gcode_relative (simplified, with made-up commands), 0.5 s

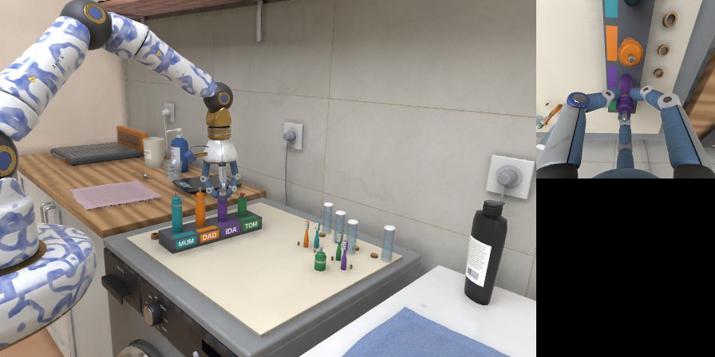R 583 72 119, 3 -1 -100, 50 87 0, 17, tips 0 -16 145, 13 8 145, -17 9 145. Base. Camera -28 -754 441, 66 70 -26, 73 -68 3

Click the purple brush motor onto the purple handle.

G91 G1 X-0.8 Y-0.3 Z-3.4 A0.0 B0.0 C0.0 S20.3
M100 (thumb) 1.0 -30.0 18.0
M100 (index) 36.8 21.5 31.1
M100 (middle) -39.7 21.7 31.2
